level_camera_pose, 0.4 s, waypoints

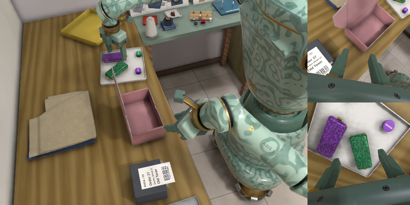R -199 729 885, -1 100 0, 77 1 -64, 75. L 22 631 448, -53 74 42, 63 0 78, 40. Base. Camera 824, -4 77 64, 100 6 0
R450682471499600500577501436075 L505658362447574542563500578040 B500500500

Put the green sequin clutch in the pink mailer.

R447695467500600501577501436064
